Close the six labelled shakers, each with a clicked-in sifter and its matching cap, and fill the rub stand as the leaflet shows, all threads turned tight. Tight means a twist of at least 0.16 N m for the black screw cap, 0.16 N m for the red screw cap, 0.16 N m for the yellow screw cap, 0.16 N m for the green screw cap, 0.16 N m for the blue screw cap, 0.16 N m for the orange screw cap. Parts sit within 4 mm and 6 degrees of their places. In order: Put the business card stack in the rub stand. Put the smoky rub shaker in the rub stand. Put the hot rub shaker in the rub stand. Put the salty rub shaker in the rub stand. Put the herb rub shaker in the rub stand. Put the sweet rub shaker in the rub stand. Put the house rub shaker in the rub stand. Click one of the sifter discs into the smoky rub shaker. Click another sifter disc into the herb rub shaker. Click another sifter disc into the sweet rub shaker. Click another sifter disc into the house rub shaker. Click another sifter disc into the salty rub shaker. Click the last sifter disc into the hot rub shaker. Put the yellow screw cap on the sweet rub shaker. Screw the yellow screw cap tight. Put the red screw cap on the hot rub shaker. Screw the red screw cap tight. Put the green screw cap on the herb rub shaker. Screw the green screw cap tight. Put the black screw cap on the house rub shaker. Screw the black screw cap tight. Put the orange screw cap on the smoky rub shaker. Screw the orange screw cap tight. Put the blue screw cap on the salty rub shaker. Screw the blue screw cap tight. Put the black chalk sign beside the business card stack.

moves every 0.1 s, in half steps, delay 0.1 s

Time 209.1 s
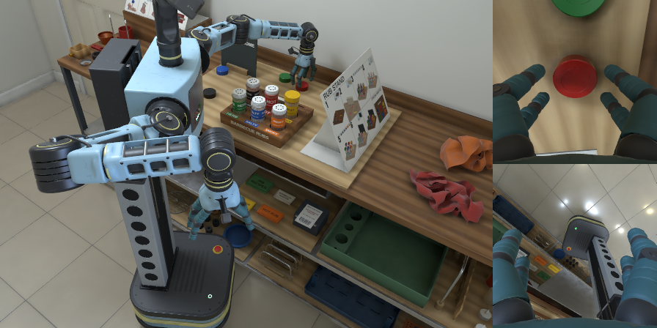C542 R490677397500600500403500477112t519434631i519566631m481566631r481434631e414630393 L569727643500600500570500572064t519540631i519460631m481460631r481540631e496661623

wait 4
L499498497
hold
hold
hold
L498510499
L499522497
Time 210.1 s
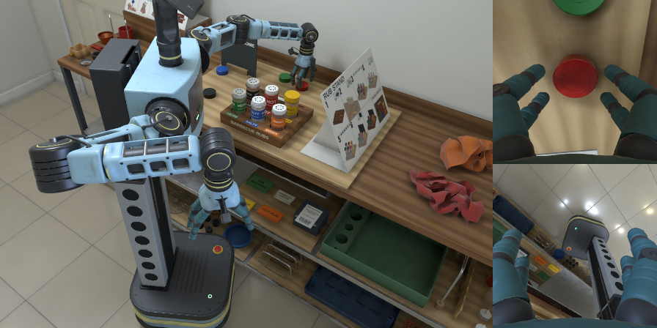C542 R490677397500600500403500477112t519434631i519566631m481566631r481434631e414630393 L570728643500600500570500571064t519540631i519460631m481460631r481540631e496662623

L501530498
L501530498
L498522499
hold
